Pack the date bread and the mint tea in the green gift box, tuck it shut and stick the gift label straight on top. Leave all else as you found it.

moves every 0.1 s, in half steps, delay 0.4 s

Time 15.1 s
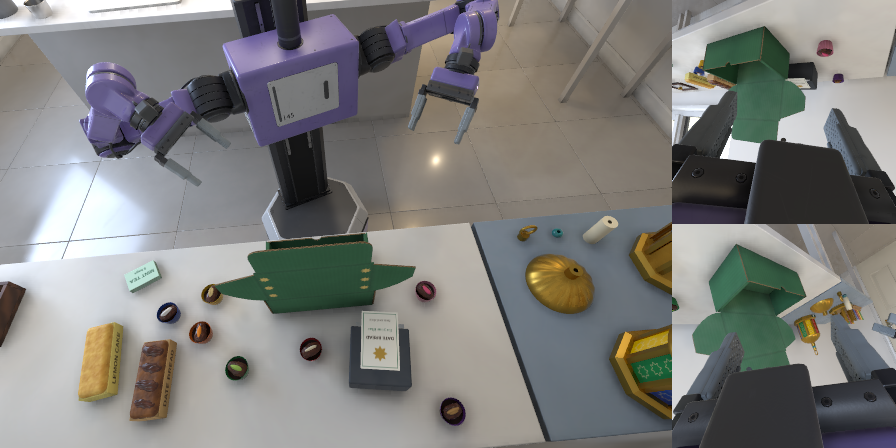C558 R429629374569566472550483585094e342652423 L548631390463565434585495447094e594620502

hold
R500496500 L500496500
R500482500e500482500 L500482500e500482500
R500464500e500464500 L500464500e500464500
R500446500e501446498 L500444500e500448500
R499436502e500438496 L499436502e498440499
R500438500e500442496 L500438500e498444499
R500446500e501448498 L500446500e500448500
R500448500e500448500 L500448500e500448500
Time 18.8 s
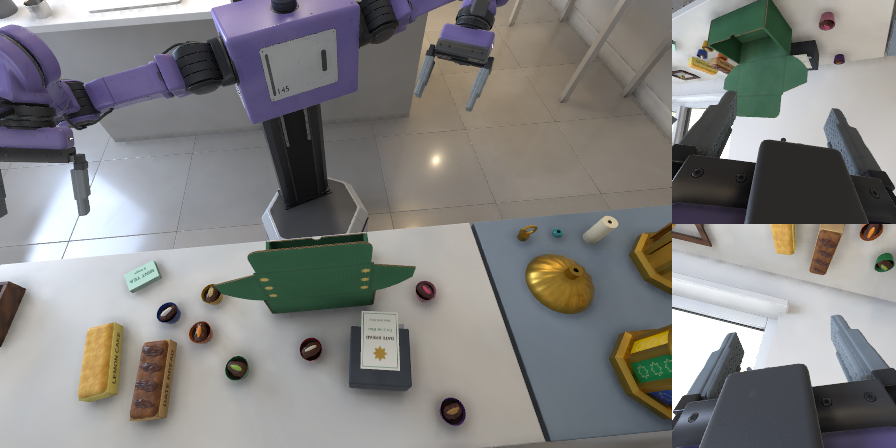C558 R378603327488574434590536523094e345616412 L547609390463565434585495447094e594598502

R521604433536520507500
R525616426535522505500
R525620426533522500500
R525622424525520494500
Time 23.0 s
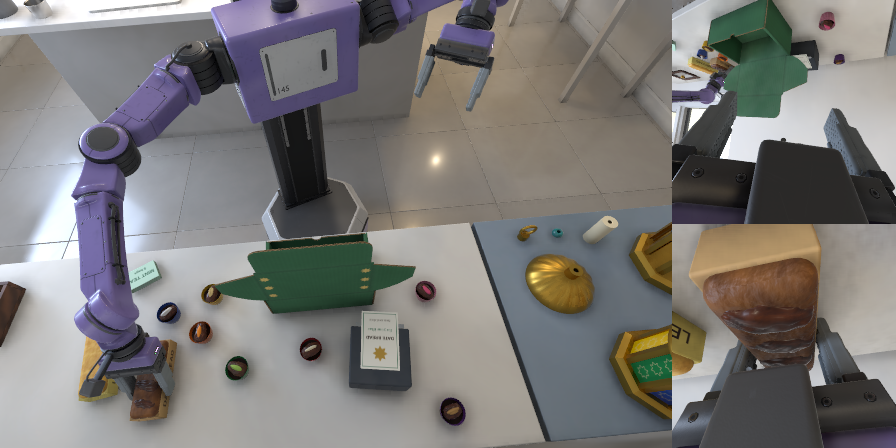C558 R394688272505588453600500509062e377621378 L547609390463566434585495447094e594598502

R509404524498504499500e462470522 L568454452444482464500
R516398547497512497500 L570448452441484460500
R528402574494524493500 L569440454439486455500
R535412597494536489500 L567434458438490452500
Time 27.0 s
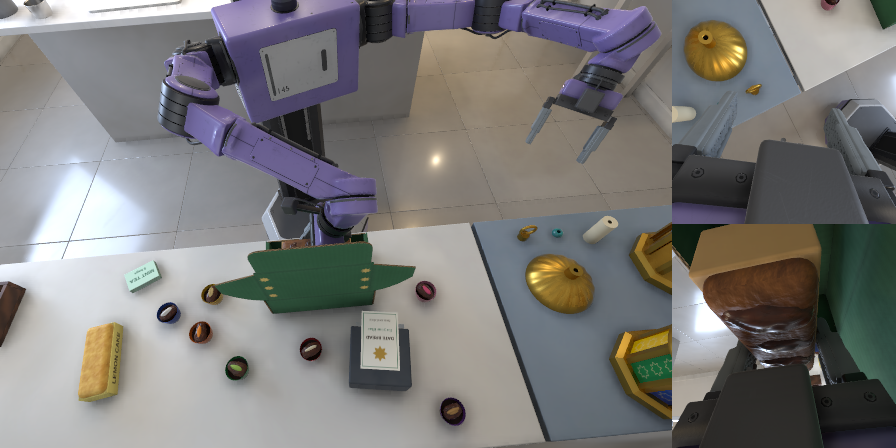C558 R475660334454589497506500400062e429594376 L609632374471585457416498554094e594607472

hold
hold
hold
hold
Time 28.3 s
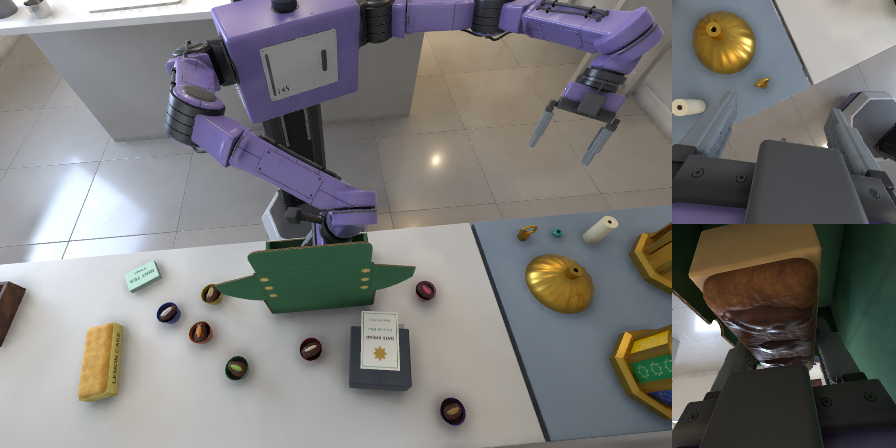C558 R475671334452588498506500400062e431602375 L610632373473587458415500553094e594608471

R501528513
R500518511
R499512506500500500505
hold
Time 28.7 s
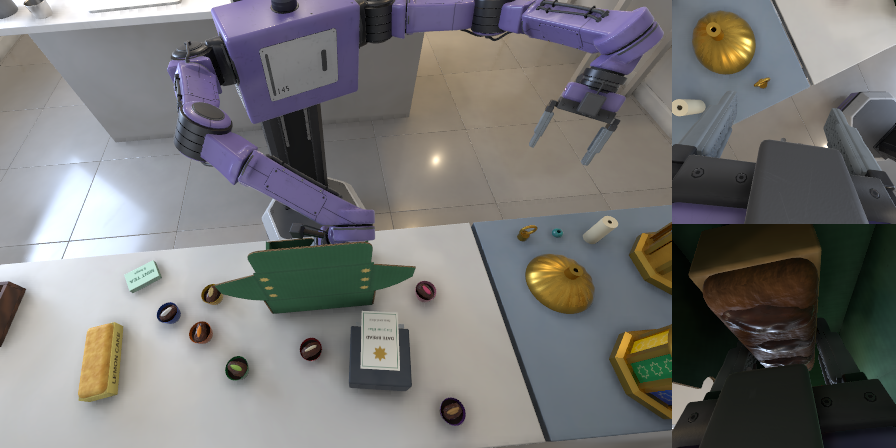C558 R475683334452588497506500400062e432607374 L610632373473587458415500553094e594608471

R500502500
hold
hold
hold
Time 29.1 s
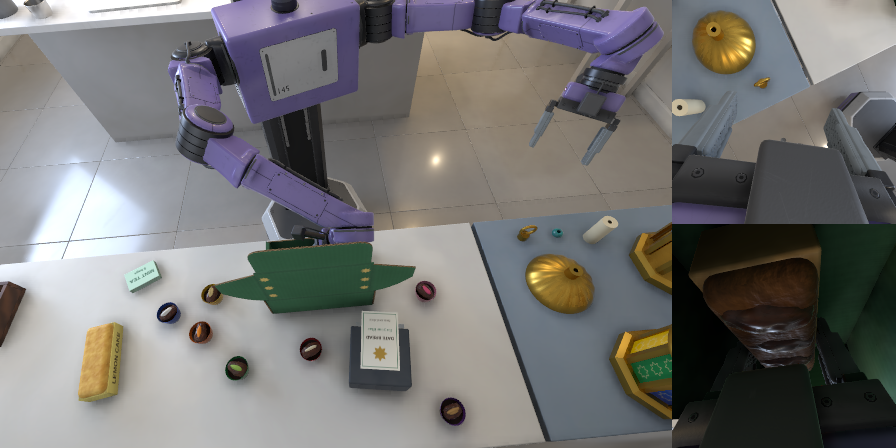C558 R475686336452588497506500400067e432608374 L610632373473587458415500553094e594608471

hold
R499480497
R499458497
R500428496e489462504
R499406497e484452506
R495388498502496496500e473444506
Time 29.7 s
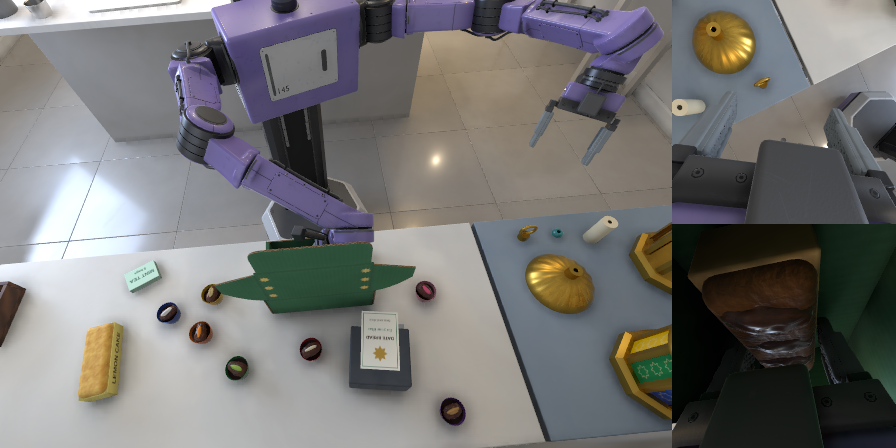C558 R475686336452588497506500400067e432608374 L610632373473587458415500553094e594608471

R484378502502492495525e457434507
R458384510506484487500
R430396519508478482500
R404414523510478478500
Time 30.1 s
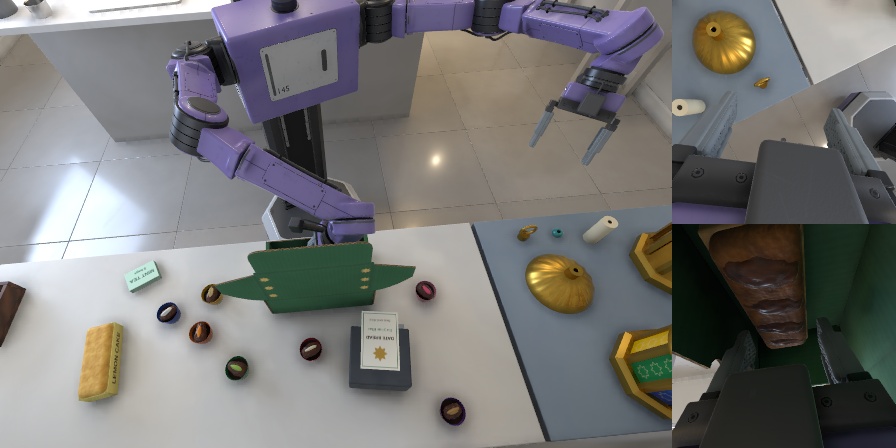C558 R475673335453588497506500400067e430601374 L610632373473587458415500553094e594608471

R388428524508484477500
R377446519506496476500e335488525
R373460515504506476500e338506535
R368478506501522474500e341524542
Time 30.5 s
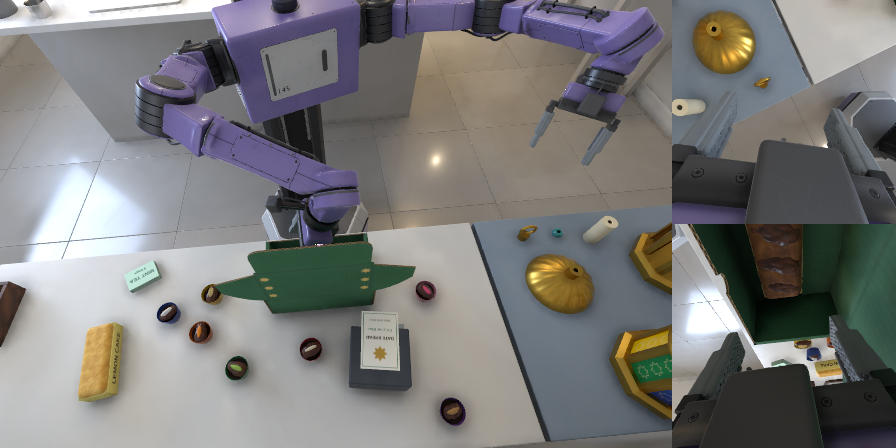C558 R466656337461592496517502401092e413590375 L610632373473587458415500553094e594608471

R364492500498536475500e352532552
R363504498492554479500e362542559
R365512498488564482500
R384516500487564490500
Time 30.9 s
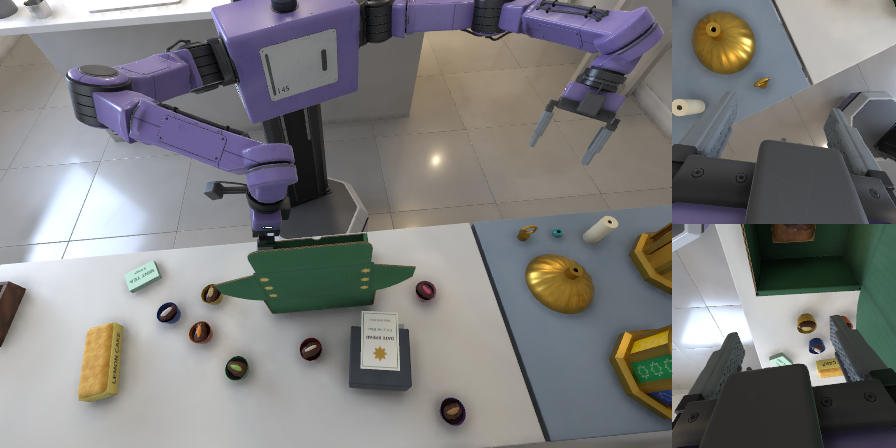C558 R447648340474597497517502401092e387589380 L610632373473587458415500553094e594608471

R406518499489554495500
R441514500494536499500
hold
hold
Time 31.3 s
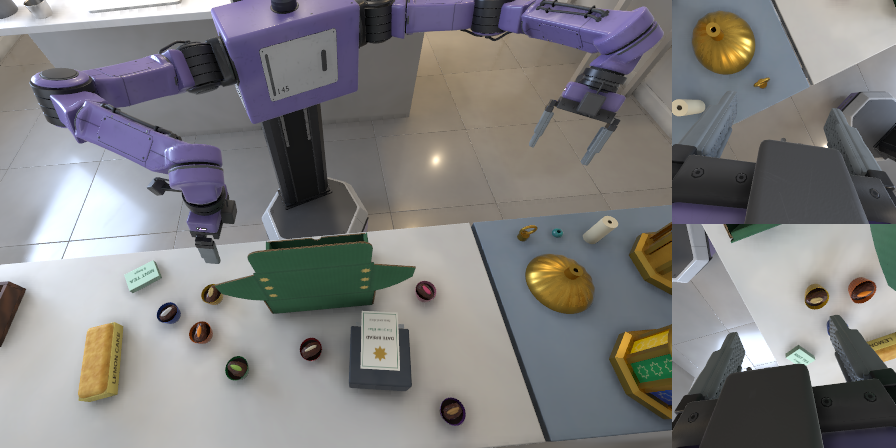C558 R425649339485599498486496401092e366596390 L610632373473587458415500553094e594608471

hold
hold
hold
B501500496
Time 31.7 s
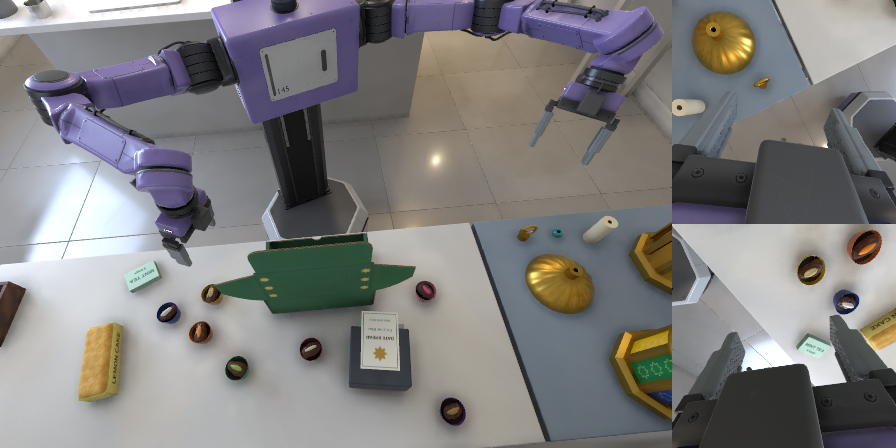C558 R418651339485599498471493405092e361599393 L610632373473587458415500553094e594608471

B504500484
B508500465
R496502498500502500500 L496500494 B512499448
B514499435
R494504499 B516499430
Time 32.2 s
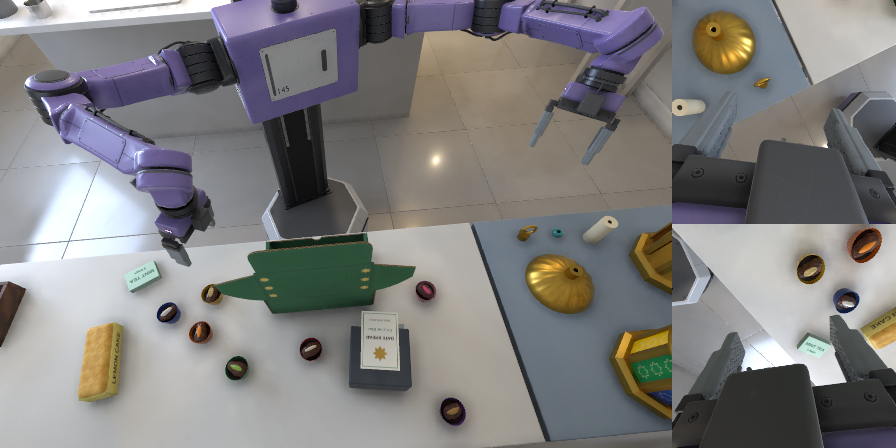C558 R417651339485599498470493405092e360599394 L609632373473587458416500554094e594608469

L496498498 B516499429
B515499435
B512499445
L501500503 B509500460
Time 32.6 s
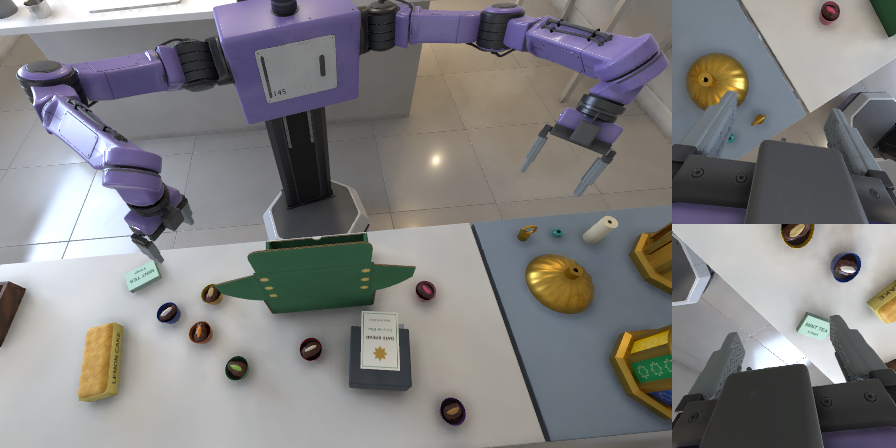C558 R398651343485599500456493411092e348599407 L592632346467587462425500566094e591608442

R502498501 L503500503 B505500478
L505500504
R504496500 L508500506
hold
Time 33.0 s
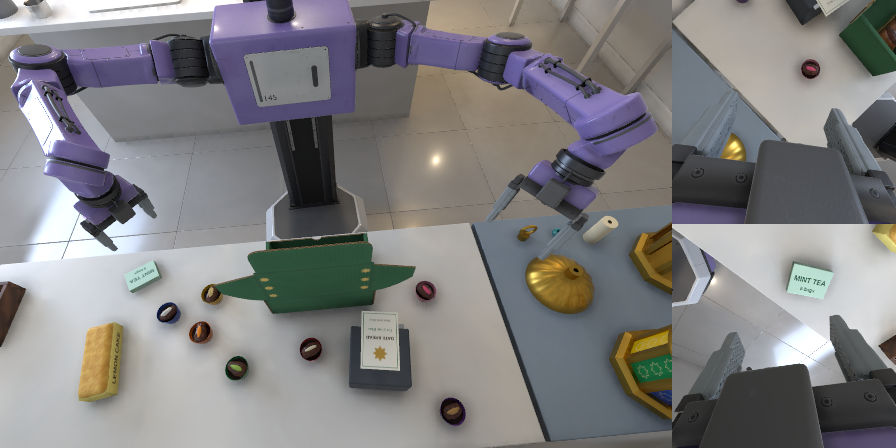C558 R376651350485599503441493420092e339599421 L568632320461587469437500578094e585608416

hold
hold
hold
hold
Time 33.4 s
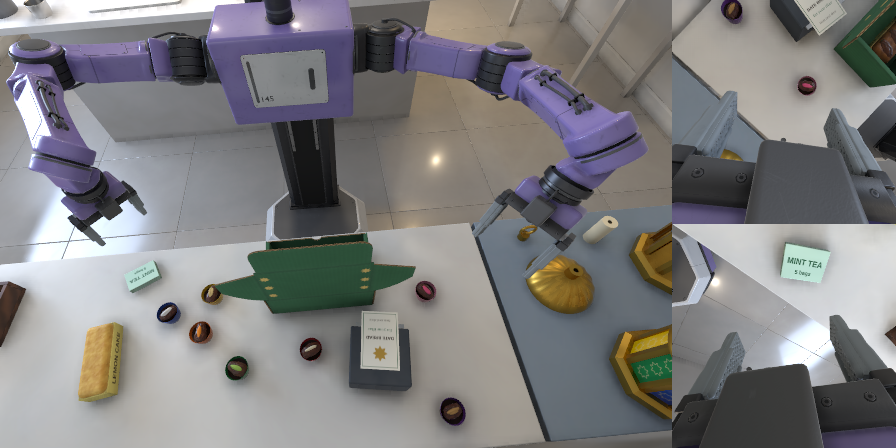C558 R373651352485599503439493421092e339599422 L565632317460587470439500579094e584608414

R500502500498502499500
R492520494496508494500
R482542487491518487500
R472572479486530478500
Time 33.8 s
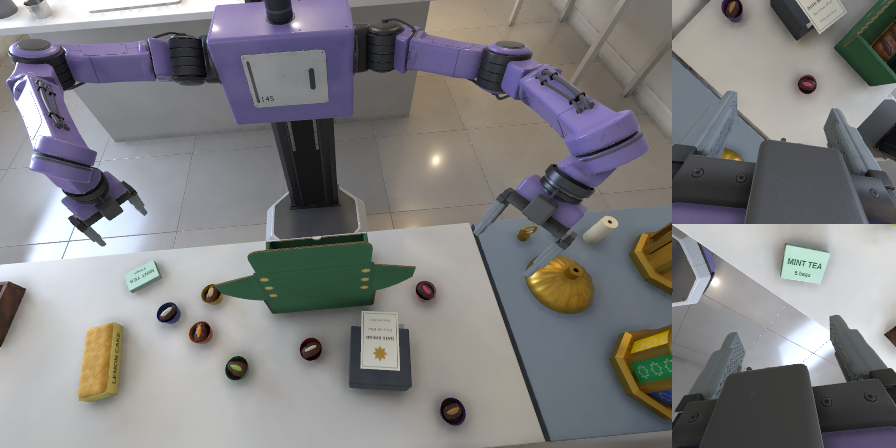C558 R373651352485599503439493421092e339599422 L565632318460587470439500579094e585608415

R466592469477538472500
R466604463475542469500
R472606461473538468500
R481592465476532471500
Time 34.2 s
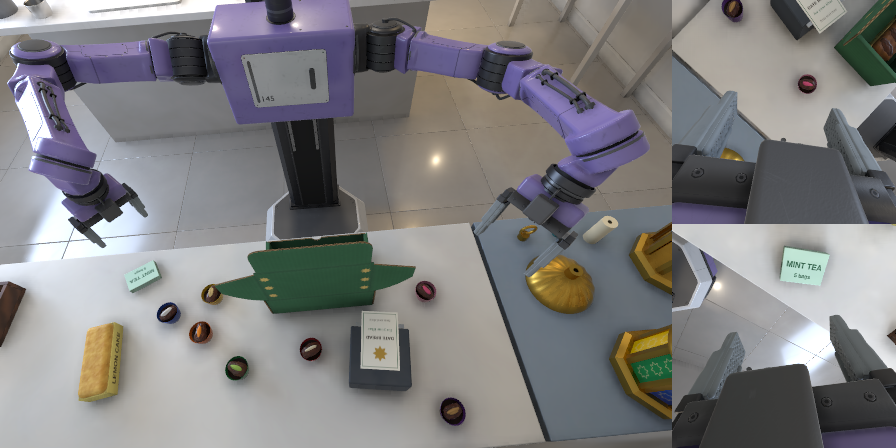C558 R372654350489599501435493425092e337602424 L566632318460587470439500579094e585608415

R490574474479522478500
R496546485485514485500
hold
R499508497
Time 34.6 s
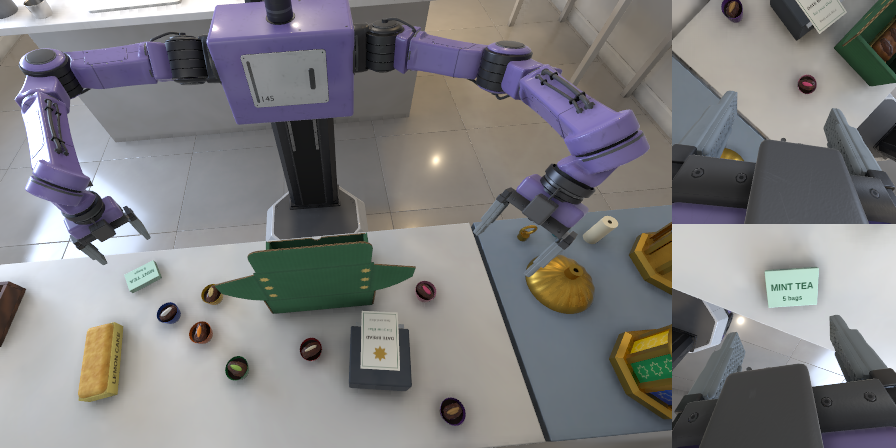C558 R367671345505599489419497441092e334610429 L565632318460587470439500579094e585608415

hold
hold
hold
R504520495
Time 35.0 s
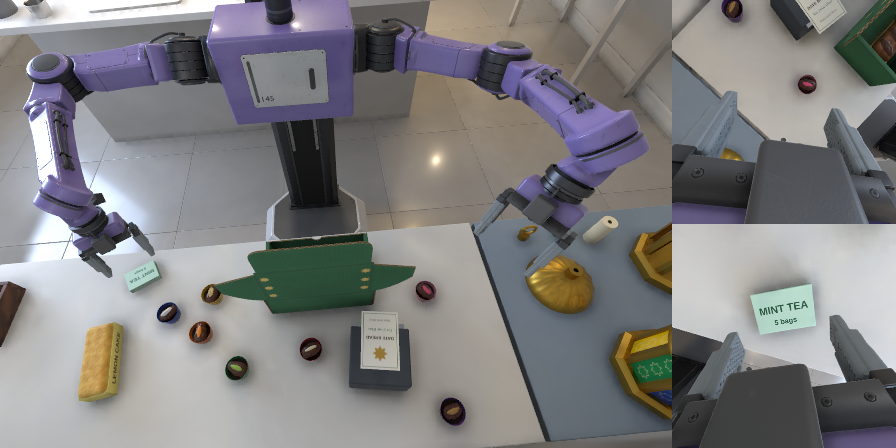C558 R366678342512597481415500448092e333613431 L565632318460587470439500579094e585608415

R506540492499500502497
R507552490
R507552490500500500497
R504544491
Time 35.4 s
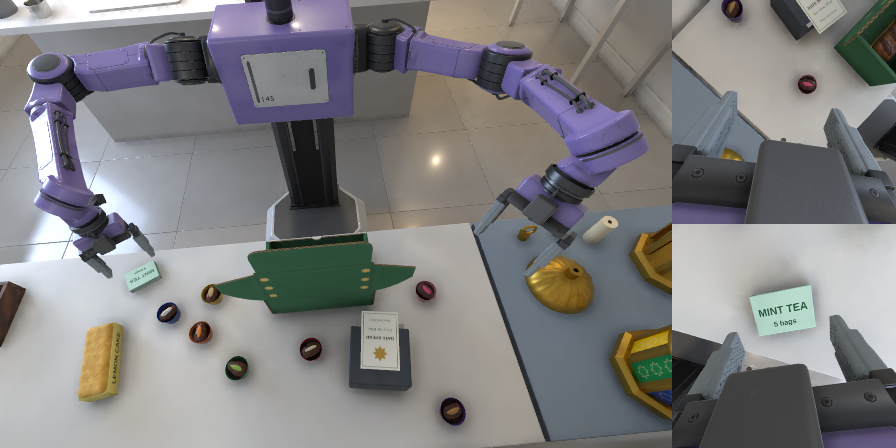C558 R366679342512597480414500448092e333613431 L565632318460587470439500579094e585608415

R505538494500500500497
R502524495
hold
hold
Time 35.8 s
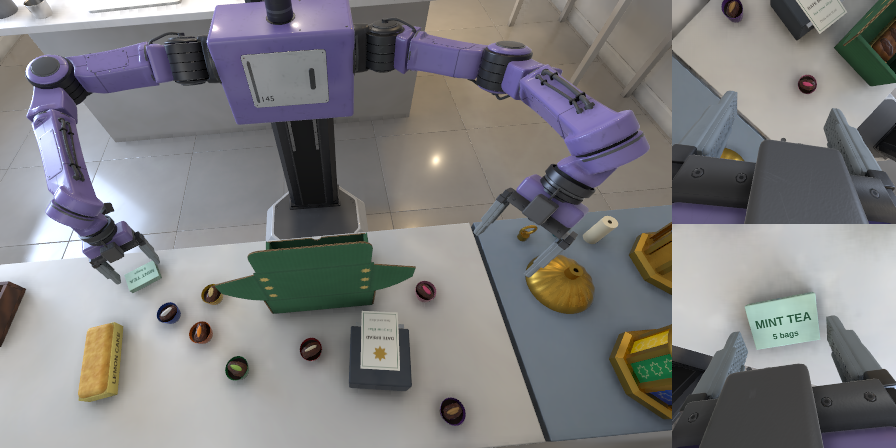C558 R367687340512597481414500448086e334612427 L565632318460587470439500579094e585608415

R500500500500500500497
R499500502500500500496
R500500500500500500497
hold
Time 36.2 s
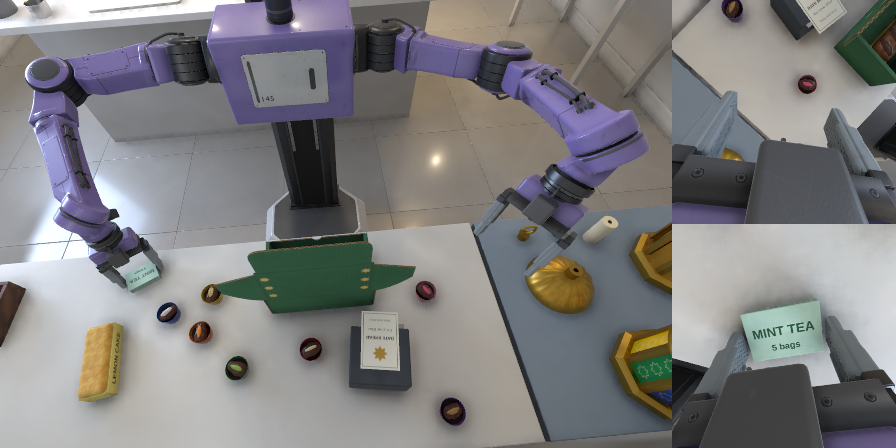C558 R368690340511597481415500448083e335612426 L565632318460587470439500579094e585608415

R500500500500500500497
hold
R500500500500500500497
hold
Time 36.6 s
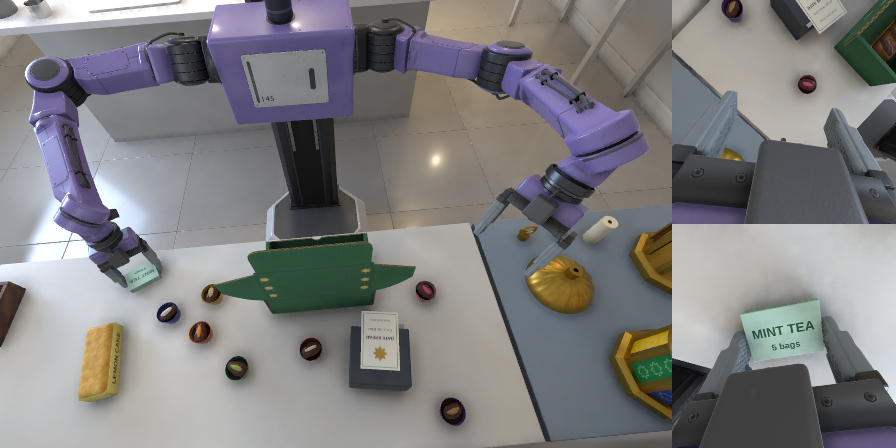C558 R368690340511597481415500448077e335612426 L565632318460587470439500579094e585608415

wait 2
R500480500
R500460500
R502436501
R506428501500502500500
R538434498492520503500e500490504
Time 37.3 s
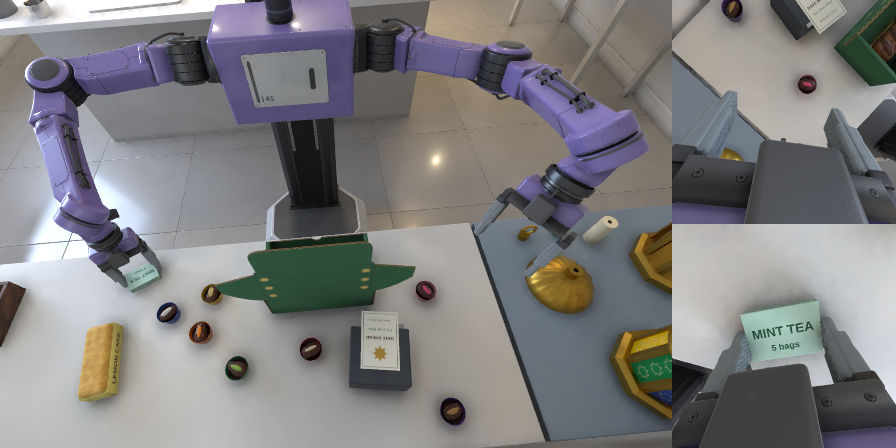C558 R368690340511597481415500448074e335612426 L565632318460587470439500579094e585608415

R576446492486540507500e507486485
R612460491481554509500
R629468492481558509500
R633470496481554507500
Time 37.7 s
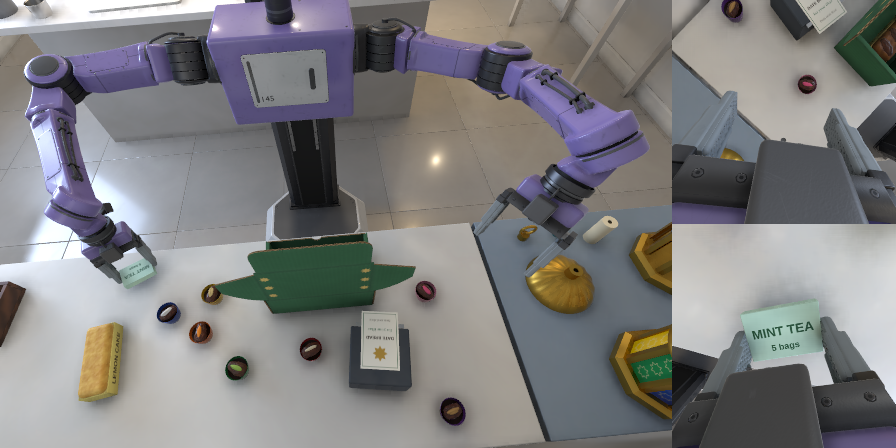C558 R368681340511597480414499449074e334611428 L565632318460587470439500579094e584608415

R636470500482550505500
R634464503486544502500
R635460508488538501500e579432417
R632452509492532499500e586434425
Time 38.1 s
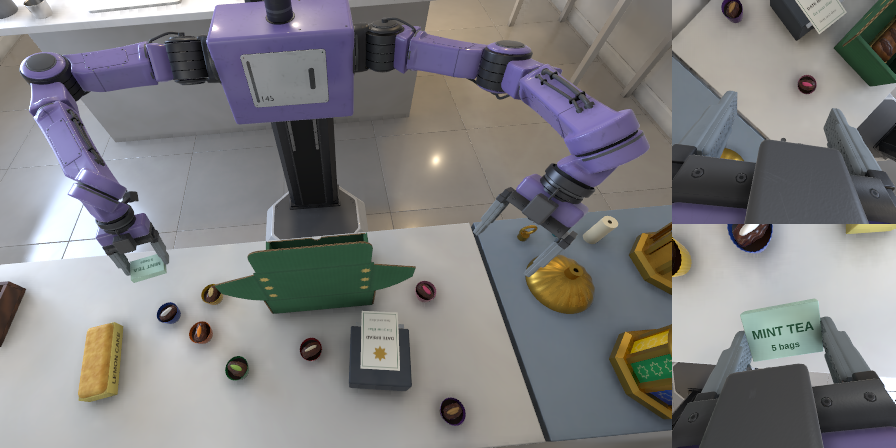C558 R385674338499595470404491474074e338605420 L565632318460587470439500579094e585608415

R630446508495528498500e594436433
R632450500498522495500e601442436
R635458488501514494500e607452438
R639472479505504494500e610468440
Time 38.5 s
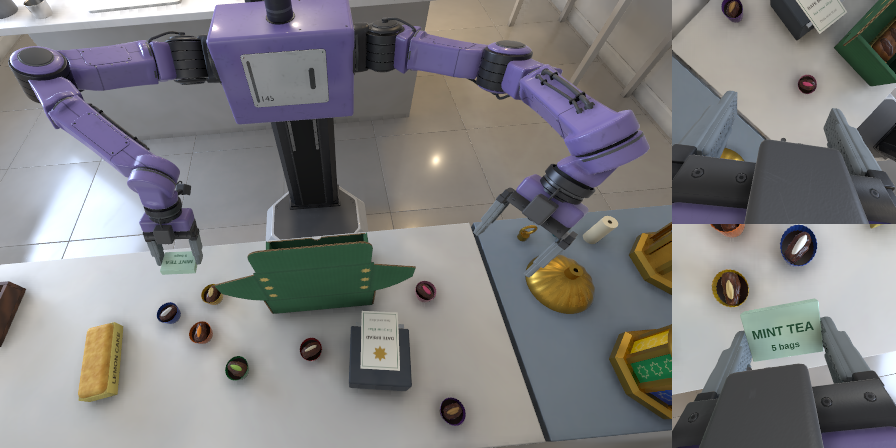C558 R406668339489593464401488499074e350594407 L565632318461587470439500579094e585608415

R640482471508498493500e612488441
R642492467511492490500e609504444
R643498465512486488500e607520447
R643504465514482489500e605530451
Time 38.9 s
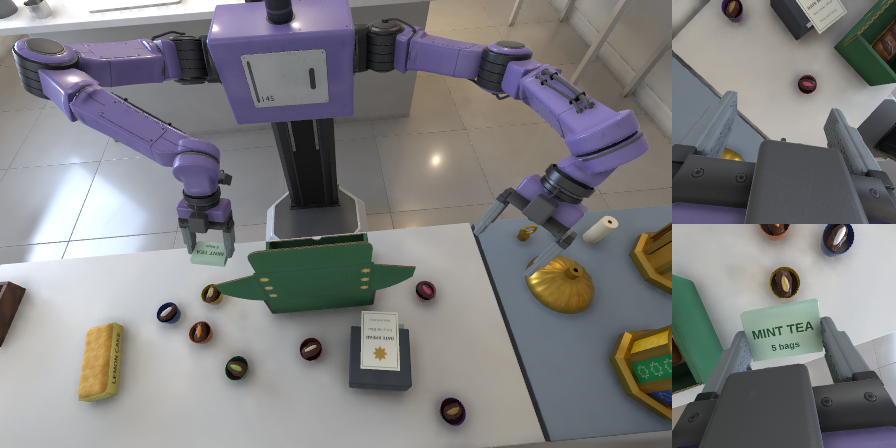C558 R427661338486592464401490511074e367586396 L565632318460587469439500579094e585608415

R643508465514478489500e607540456
R641510465514480489500e614546461
R636514465513482491500e618548472
R617514469e609546481
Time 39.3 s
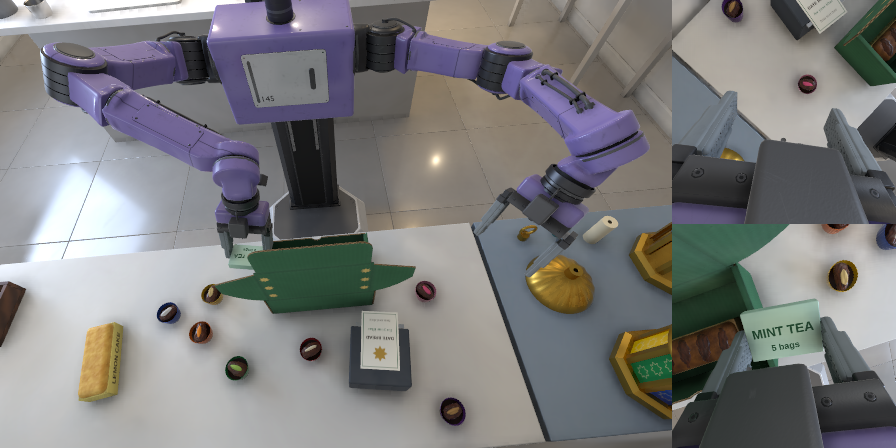C558 R450659333492595469400494507074e385587388 L566632318460587470439500579094e585608415

R592516476
R556512483
hold
R507502494498498499500
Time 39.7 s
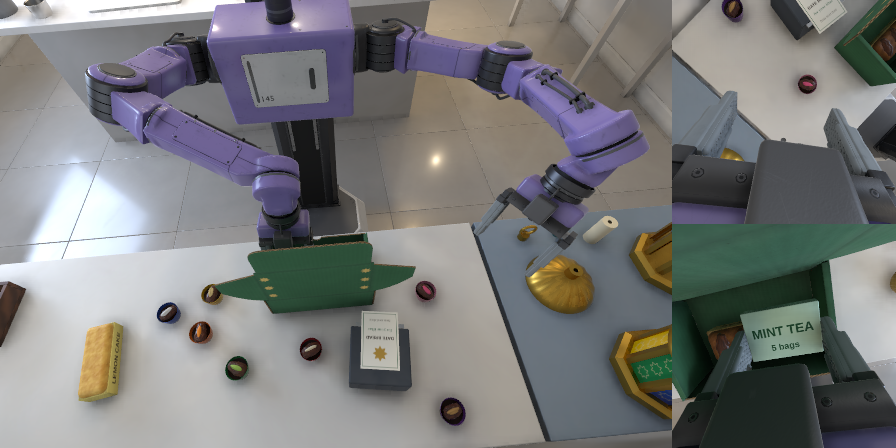C558 R472661328499597477400498496074e404594382 L566632318461587470439500579094e585608415

R499500497
hold
hold
R499526493
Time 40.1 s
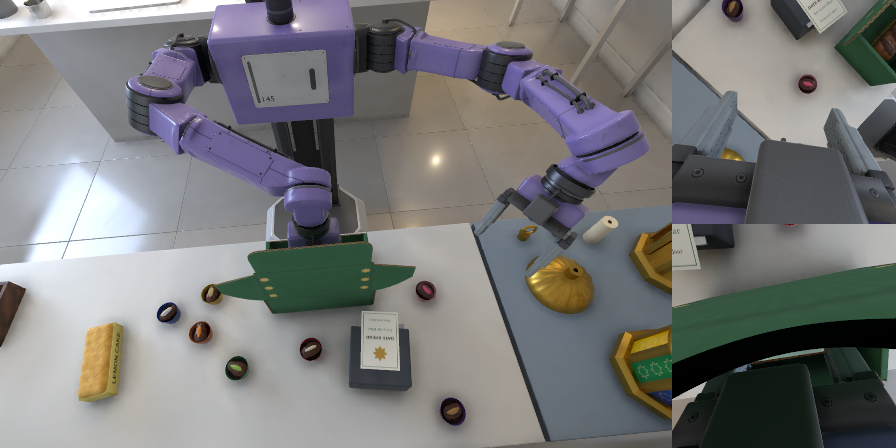C558 R482663325501598478400499494074e412597382 L566632318460587470439500579094e584608415

R497552488500502500500
R496580485
R496590485e509548491
R500592491e509552491
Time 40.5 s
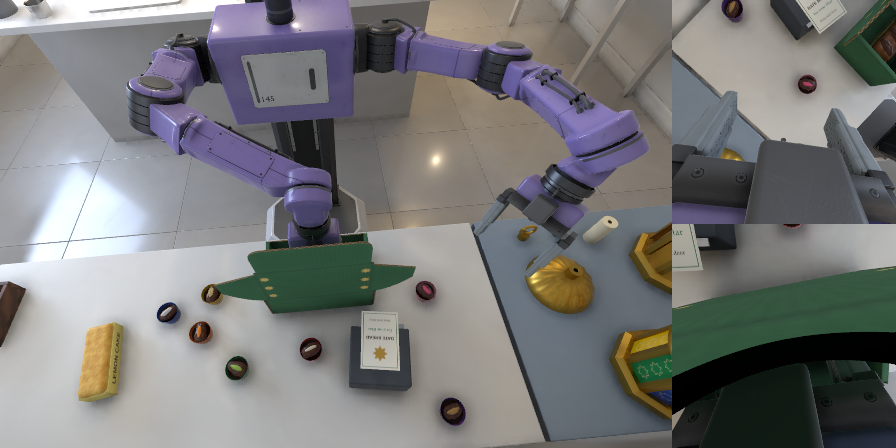C558 R482663325501597477400499494074e411597382 L566632318460587470439500579094e584608415

R500584496e508548493
R501568498e506538496
R500550500
R500538500
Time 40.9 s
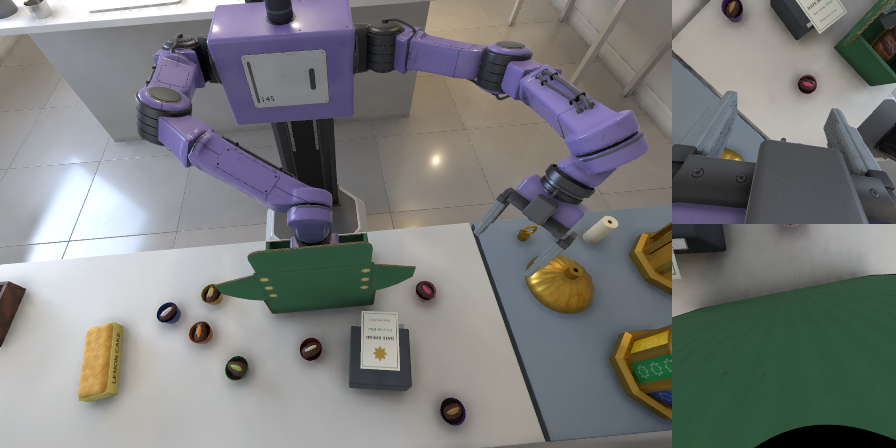C558 R482675323500597478400499495074e413602381 L566632318460587470439500579094e584608415

R500532500
R500524500
R500514500500502500512
hold
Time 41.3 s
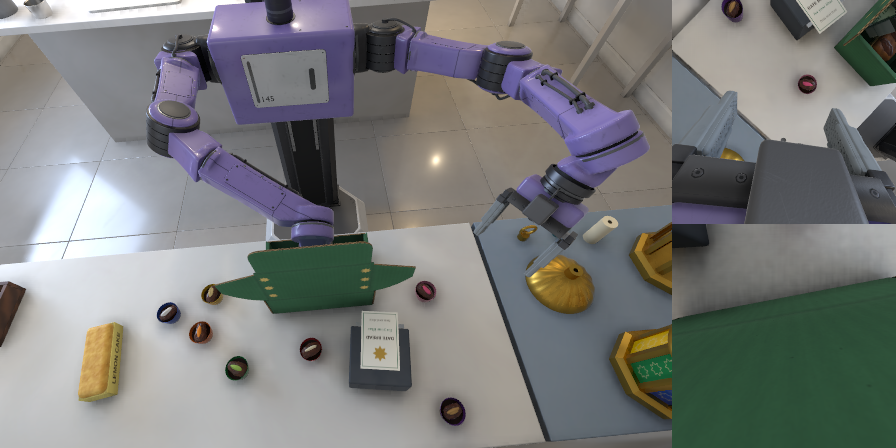C558 R482686322500597478400499495074e415610380 L566632318460587470439500579094e584608415

hold
hold
hold
hold
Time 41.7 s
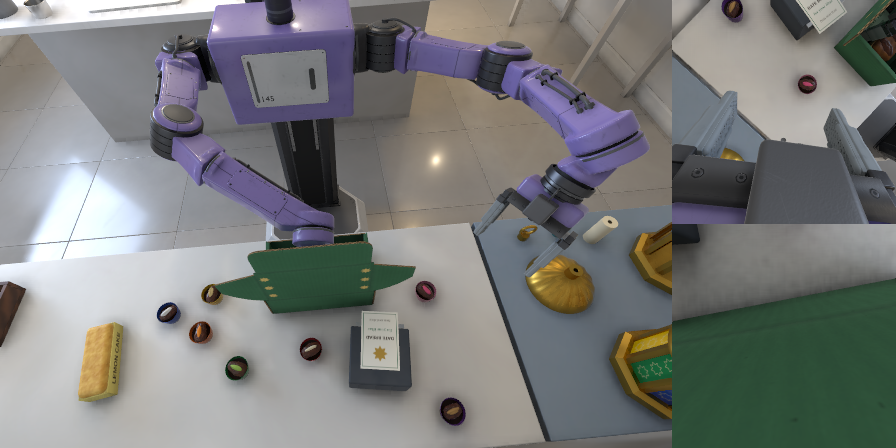C558 R482689322500597478400499495086e415611380 L566632318460587470439500579094e584608415

R500480500 L476496500507500503460
R499458502 L447492500515500507460
R498436504 L412488500521506507460
R498420505e485458504 L390486501524514504471
R496400509e480450506 L377486502521526496500
R493382515502498501500e481442509 L374490503516538488500
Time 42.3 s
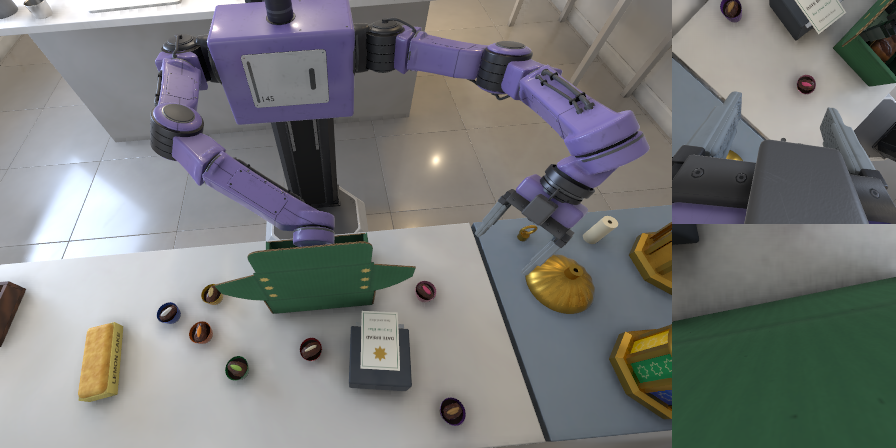C558 R482687322500597478400499495086e415610380 L563632318459587472439497579055e583607414

R480372524504492515500e488432517 L377496502511548476500
R463370534507482527460e498430519 L384502500503558469500
R442372536512470536460e495434520 L400508499496560461500
R431376531517460536460e487442520 L416516497492560459500
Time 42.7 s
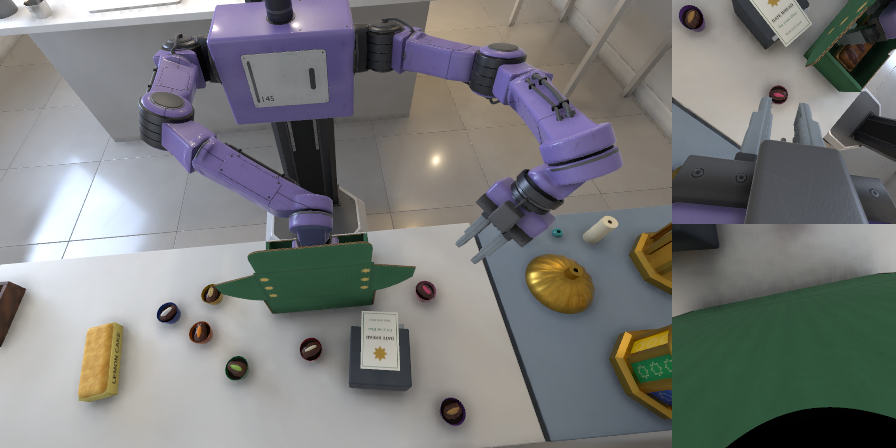C558 R481673324500597478400499495086e412602381 L545630318457590487448487585026e575604405

R421380519522448530474e471454516 L440518497490552463500
R414386505525438522500e460466511 L460518497491540472500
R408396485526426511500e446484504 L479512497495524482500
R405410466525418503500e444500499
